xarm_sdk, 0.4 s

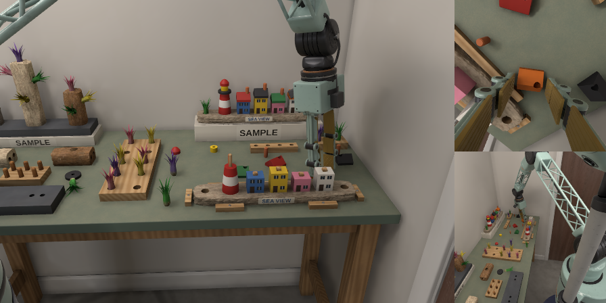R 893 -186 41, -1 -17 -98, 100 -7 0, 58. Base. Camera 55 -567 544, 67 58 -46, 66 -76 -1
arm.set_servo_cartesian([892.5, -185.5, 40.9, 179.9, 10.0, 85.9])
arm.set_gripper_position(281)
base.move(0.0, 0.0, 0.0)

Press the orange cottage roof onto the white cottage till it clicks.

arm.set_servo_cartesian([892.5, -185.5, 41.3, 179.9, 10.0, 85.8])
arm.set_gripper_position(87)
base.move(-0.1, 0.0, 0.0)
